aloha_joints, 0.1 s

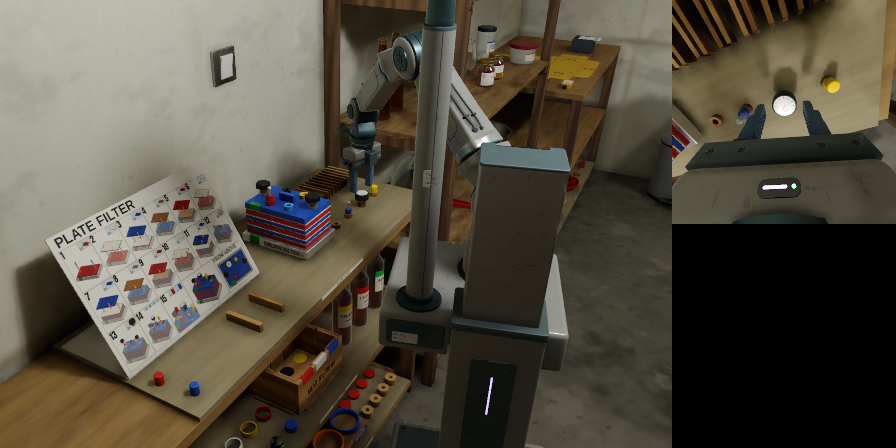R joints -46 47 -9 87 9 47 -24, 501 380 78, 0 0 -100, 85 -52 -1, 53. Torso joints 528. Base. Camera -1087 77 833, 85 20 -48, 23 -97 0
[-0.811, 0.815, -0.155, 1.515, 0.160, 0.825, -0.427, 0.49, 0.528, 0.000, 0.000, 0.000]

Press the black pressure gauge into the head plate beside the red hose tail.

[-0.813, 0.814, -0.156, 1.518, 0.160, 0.821, -0.425, 0.49, 0.528, 0.000, 0.000, 0.000]
